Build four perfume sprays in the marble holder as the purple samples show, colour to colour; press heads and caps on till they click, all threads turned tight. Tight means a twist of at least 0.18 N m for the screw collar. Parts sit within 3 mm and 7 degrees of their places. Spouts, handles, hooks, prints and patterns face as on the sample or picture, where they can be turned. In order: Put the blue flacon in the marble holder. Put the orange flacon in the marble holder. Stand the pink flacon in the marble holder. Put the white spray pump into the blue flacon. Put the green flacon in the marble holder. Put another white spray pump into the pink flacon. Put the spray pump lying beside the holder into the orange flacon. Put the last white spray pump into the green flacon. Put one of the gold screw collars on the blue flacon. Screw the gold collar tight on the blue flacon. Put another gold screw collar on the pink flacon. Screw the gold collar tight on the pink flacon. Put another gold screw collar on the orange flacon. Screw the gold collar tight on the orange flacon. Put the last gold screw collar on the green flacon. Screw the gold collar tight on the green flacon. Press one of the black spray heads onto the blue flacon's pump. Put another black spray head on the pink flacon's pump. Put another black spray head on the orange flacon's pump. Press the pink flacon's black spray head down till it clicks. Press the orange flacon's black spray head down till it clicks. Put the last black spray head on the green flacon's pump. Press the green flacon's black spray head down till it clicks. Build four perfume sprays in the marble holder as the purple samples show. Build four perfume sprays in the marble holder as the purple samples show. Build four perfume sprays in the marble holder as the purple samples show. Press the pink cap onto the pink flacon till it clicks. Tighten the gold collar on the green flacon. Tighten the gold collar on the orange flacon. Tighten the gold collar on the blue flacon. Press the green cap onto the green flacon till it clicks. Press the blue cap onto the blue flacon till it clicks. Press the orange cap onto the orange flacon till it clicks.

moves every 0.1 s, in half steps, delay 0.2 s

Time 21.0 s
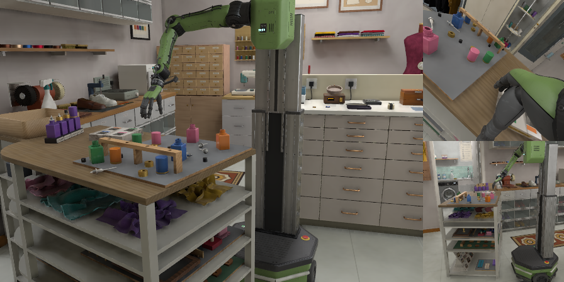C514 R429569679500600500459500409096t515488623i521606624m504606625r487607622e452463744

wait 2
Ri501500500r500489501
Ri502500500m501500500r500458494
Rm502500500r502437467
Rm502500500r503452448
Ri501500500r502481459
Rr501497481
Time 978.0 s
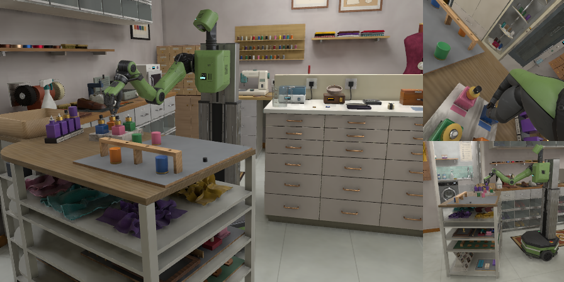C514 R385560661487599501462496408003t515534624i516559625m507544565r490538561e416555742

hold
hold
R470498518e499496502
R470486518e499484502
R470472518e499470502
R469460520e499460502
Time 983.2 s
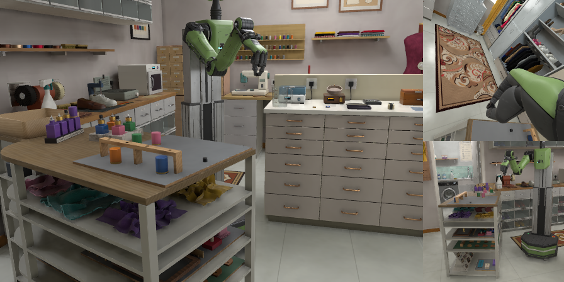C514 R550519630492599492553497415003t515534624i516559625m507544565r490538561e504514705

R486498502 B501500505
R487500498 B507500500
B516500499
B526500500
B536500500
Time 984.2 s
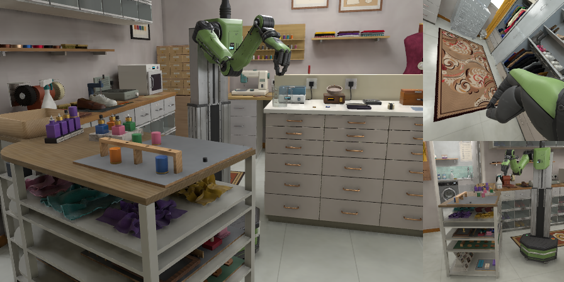C514 R570518615492599491556497417003t515534624i516559625m507544565r490538561e521514690

B572500500
B574500501
B574500501
B573500500
R506506492500500500500 B570500500
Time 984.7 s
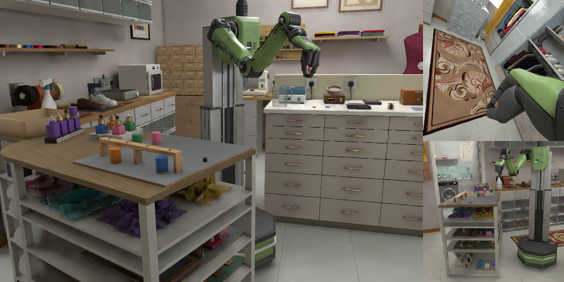C514 R591518587492599491556497417003t515534624i516559625m507544565r490538561e542514662

B567500500
B562500501
B556500500
B548500500
B539500500
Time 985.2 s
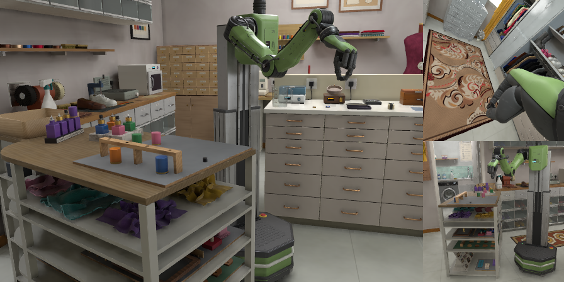C514 R612519558492599491556497417003t515534624i516559625m507544565r490538561e564513633

B530500500
B521500500
B511500500
B503500497
B499500488
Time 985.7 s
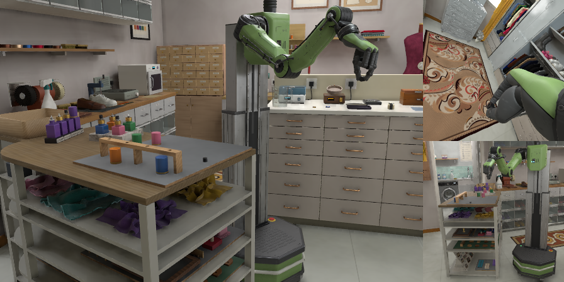C514 R622519545492599491556497417003t515534624i516559625m507544565r490538561e575513618

B500500475
R497500498 B500500462
B500500451
B500500441
R496498502 B500500433
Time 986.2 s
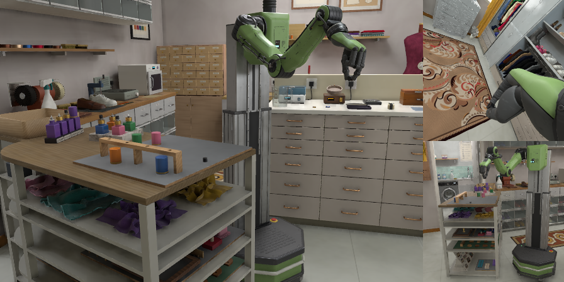C514 R608519541492599491550496413003t515534624i516559625m507544565r490538561e569513617

B500500426
B500500421
B500500418
B500500416
B500500418
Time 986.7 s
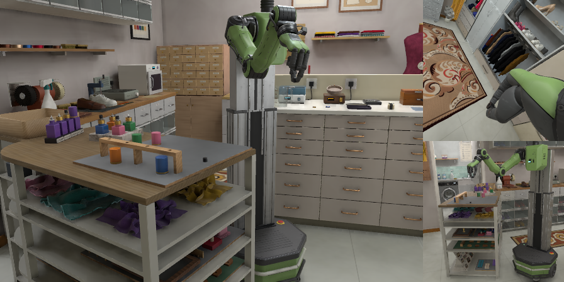C514 R560518536490599493526496404003t515534624i516559625m507544565r490538561e543513618

B500500421
R499498502500500500500 B500500427
R500500500 B500500433
B500500441
R503500500 B500500452
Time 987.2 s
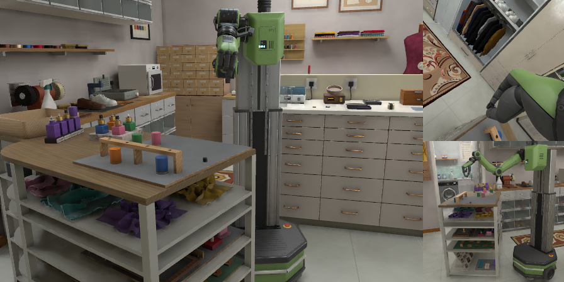C514 R509518544488599497499496400003t515534624i516559625m507544565r490538561e515513628

B500500464
B500500476
R503500500 B500500488
R504500498
hold
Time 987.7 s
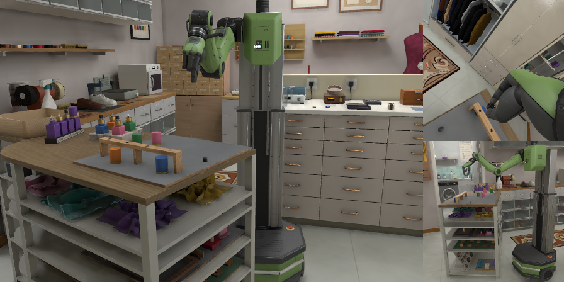C514 R485518553488599498485496401003t515534624i516559625m507544565r490538561e500513637

hold
hold
hold
B500500499
B500500495
B500500492
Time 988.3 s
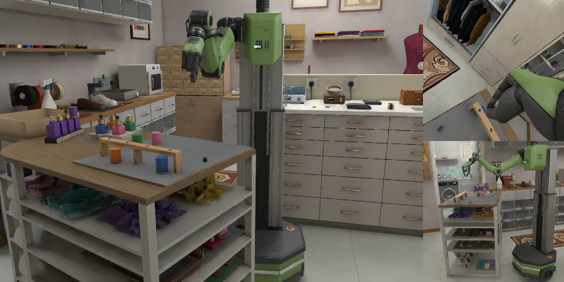C514 R485519553488599498485496401003t515534624i516559625m507544565r490538561e500513637

hold
R500500500500500500500
hold
hold
hold
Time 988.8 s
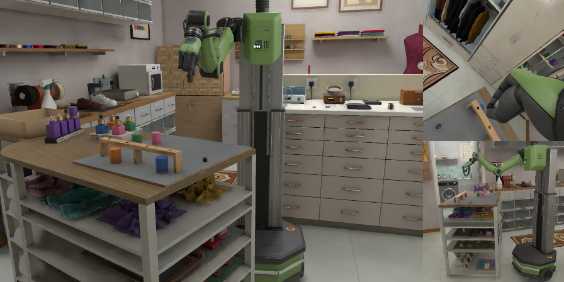C514 R482519554488599498483496401003t515534624i516559625m507544565r490538561e499513638

hold
hold
R484504499495500504500
R465510495491502509500
R443518494485502514500
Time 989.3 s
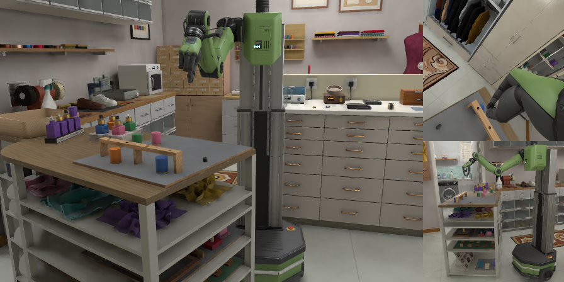C514 R482519554488599498483496401003t515534624i516559625m507544565r490538561e499513638

R426522495482502519500
R412526500478502524500
R406526502476502527500
R403526510478500531500
R403526517479498534500
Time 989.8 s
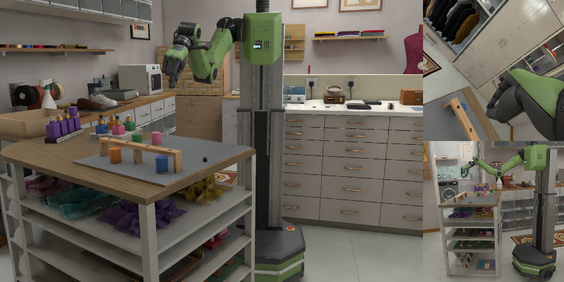C514 R465524552473595484484479404003t515534624i516559625m507544565r490538561e492518644

R407528525480498535500
R409532532484496537500
R415532538486494537500
R420534544490492539500
R430534548491490540500
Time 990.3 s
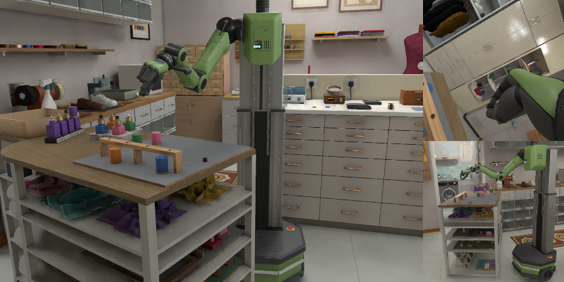C514 R440530557447579469495460408003t515534624i516559625m507544565r490538561e480528659

R437534551493486539500
R446536553495484538500
R454538556498482538500
R464538558499480536500
R473538559500478534500
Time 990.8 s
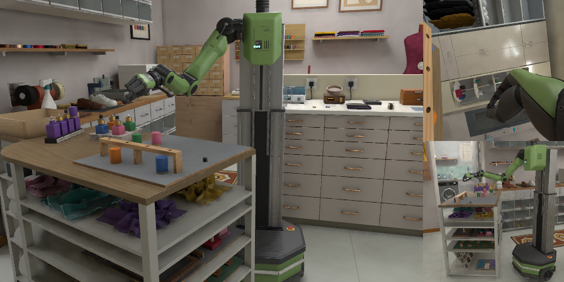C514 R423538569428555457520457412003t515534624i516559625m507544565r490538561e469534679

R485540560503476531500
R491542562504474529500
R500544563504472529500
R505546567505470528500
R514548571507468525500
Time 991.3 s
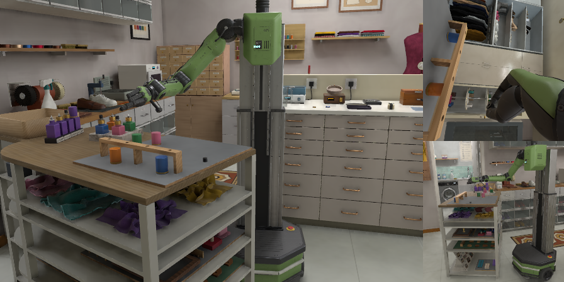C514 R418548584426534442549468419003t515534624i516559625m507544565r490538561e460533700

R519548574507468522500
R527548577508466520500
R530548582507464517500
R534546584507464515500
R534546587509466511500
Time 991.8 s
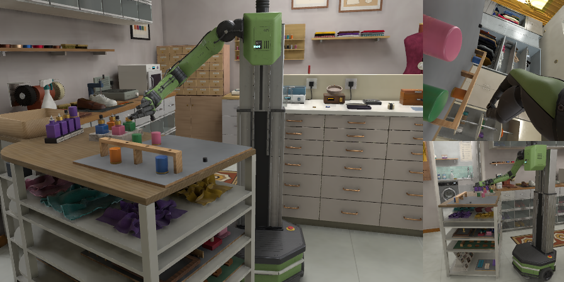C514 R423560602439523424575485436003t515534624i516559625m507544565r490538561e454527718

R536544588510468507500
R536542588509470504500
R534540584509472501500
R530538582509476501500
R526534574509482501500
